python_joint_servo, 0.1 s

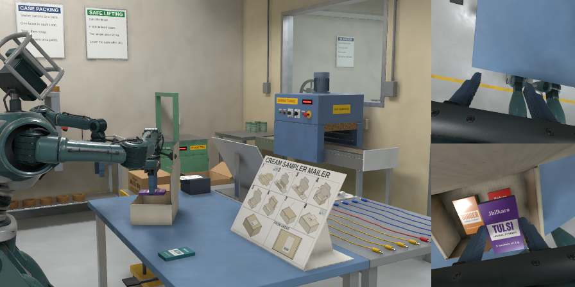R joints 83 16 -81 80 82 -96 92, 504 -36 922, 0 -1 -100, -48 -88 0, 57. L joints 117 70 -118 121 96 -83 48, 375 306 941, -1 0 -100, 0 -100 0, 74. Torso joints 362. Base. Camera -85 -1750 1327, 45 89 -13, 89 -45 -1
right.servo_j([1.450, 0.272, -1.418, 1.393, 1.431, -1.672, 1.603])
right.gripper.move(0.057)
left.servo_j([2.035, 1.227, -2.063, 2.111, 1.682, -1.453, 0.834])
left.gripper.move(0.074)
torso.move(0.362)
base.move(0.000, 0.000, 0.000)

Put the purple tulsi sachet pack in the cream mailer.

right.servo_j([1.422, 0.274, -1.445, 1.386, 1.410, -1.631, 1.596])
right.gripper.move(0.054)
left.servo_j([2.035, 1.227, -2.062, 2.110, 1.683, -1.453, 0.834])
